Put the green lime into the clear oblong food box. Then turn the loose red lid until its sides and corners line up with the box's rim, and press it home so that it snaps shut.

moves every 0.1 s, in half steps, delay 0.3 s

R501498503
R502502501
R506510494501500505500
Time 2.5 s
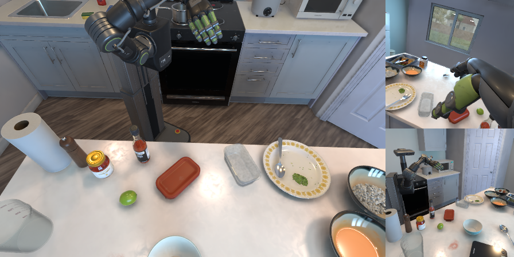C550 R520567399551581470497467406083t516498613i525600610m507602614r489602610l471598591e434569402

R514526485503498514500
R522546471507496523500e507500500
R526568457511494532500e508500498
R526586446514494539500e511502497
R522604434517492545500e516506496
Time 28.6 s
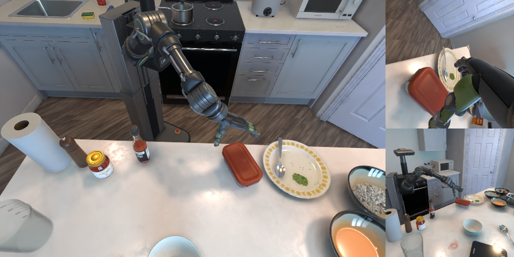C550 R541633349515592463594498534083t516483607i525615600m507617605r488617601l467610580e468568413

hold
hold
hold
hold
hold
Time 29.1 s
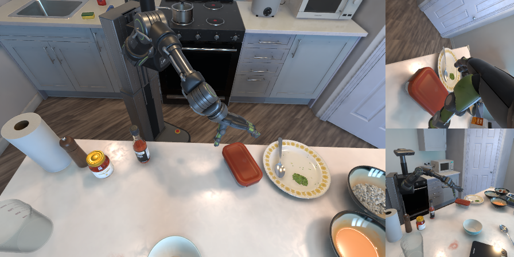C550 R541633349515592463594498534083t516483607i525615600m507617605r488617601l467610580e468568413

done
